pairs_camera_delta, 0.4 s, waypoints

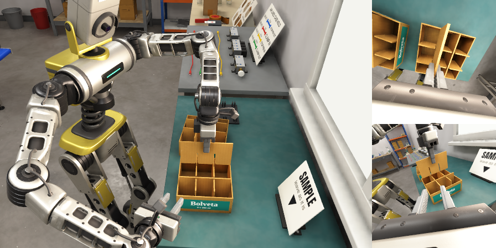R -36 215 842, 38 -33 86, 92 24 -31, 32. L 70 82 1028, 0 79 61, -6 61 -79, 3. Base. Camera 875, 1 -79 -61

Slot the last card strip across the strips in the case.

R: position x=+0 y=+0 z=+0 | L: position x=-1 y=+39 z=+30 rotation rx=+0.0 ry=+0.0 rz=+0.0 grip=-3
